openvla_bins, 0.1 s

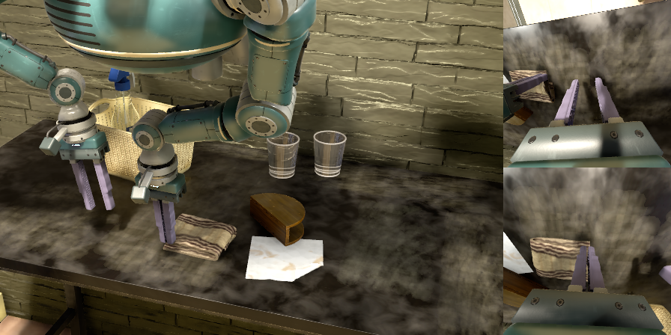R -157 128 1195, 3 83 55, -94 -17 31, 3. L -288 67 1206, 15 90 40, -94 1 33, 32. Camera 682, 1 -89 -45

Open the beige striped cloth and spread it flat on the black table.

128 123 125 128 128 128 15 132 130 127 128 128 128 102
